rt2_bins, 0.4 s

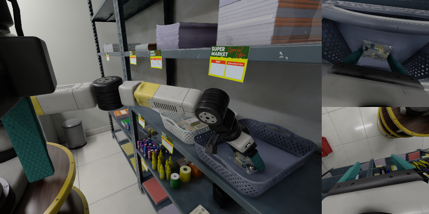R 295 -401 255, 0 0 -100, 0 100 0, 110. L 803 -299 23, 59 -10 -80, 17 99 0, 89. Camera 353 -541 380, 44 83 -35, 87 -49 -5

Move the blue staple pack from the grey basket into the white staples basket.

0 128 128 128 128 128 128 0 128 127 128 129 128 128 60
